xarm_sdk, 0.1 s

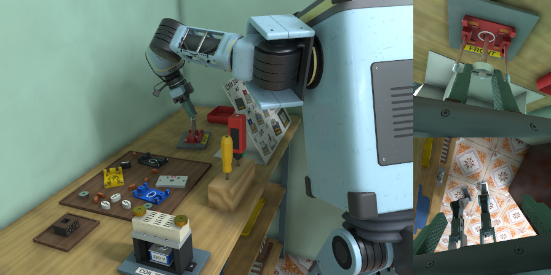R 330 -157 301, 0 0 -100, 0 -100 0, 110. L 561 379 115, -14 -38 -91, 95 -33 -1, 30. Base. Camera -723 545 572, 91 -15 -39, -18 -98 -4
right.set_servo_cartesian([329.9, -156.8, 300.6, -180.0, -0.3, 0.0])
right.set_gripper_position(850)
left.set_servo_cartesian([561.1, 379.2, 114.5, -179.6, 24.1, 71.1])
left.set_gripper_position(231)
base.move(0.0, 0.0, 0.0)

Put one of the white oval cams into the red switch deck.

right.set_servo_cartesian([330.0, -156.8, 300.6, -180.0, -0.3, 0.0])
left.set_servo_cartesian([561.2, 379.2, 87.6, -179.7, 24.1, 71.0])
left.set_gripper_position(216)
